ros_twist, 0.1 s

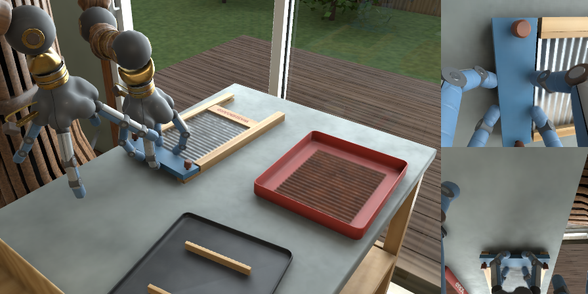R 309 -454 127, 13 18 -98, -21 97 15, 195, tips 0 -110 179, 144 0 160, 0 109 179, -144 0 159. L 412 -294 33, 9 14 -99, -18 98 12, 64, tips 0 43 178, 42 -3 178, 3 -41 177, -44 4 178. Base. Camera 689 -1189 638, -11 84 -54, 99 13 0

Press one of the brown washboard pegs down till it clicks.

right_twist: {linear: {x: 0.003, y: 0.000, z: -0.001}, angular: {x: 0.00, y: 0.00, z: 0.00}}
right_gripper: {position: 0.195}
right_thumb: {thumb_x: 0.000, thumb_y: 0.000, thumb_z: 0.000}
right_index: {index_x: 0.000, index_y: 0.000, index_z: 0.000}
right_middle: {middle_x: 0.000, middle_y: 0.000, middle_z: 0.000}
right_ring: {ring_x: 0.000, ring_y: 0.000, ring_z: 0.000}
left_twist: {linear: {x: 0.004, y: 0.003, z: 0.004}, angular: {x: 0.00, y: 0.00, z: 0.00}}
left_gripper: {position: 0.050}
left_thumb: {thumb_x: 0.000, thumb_y: 0.000, thumb_z: 0.000}
left_index: {index_x: 0.000, index_y: 0.000, index_z: 0.000}
left_middle: {middle_x: 0.000, middle_y: 0.000, middle_z: 0.000}
left_ring: {ring_x: 0.000, ring_y: 0.000, ring_z: 0.000}
cmd_vel: {linear: {x: 0.000, y: 0.000}, angular: {z: 0.00}}
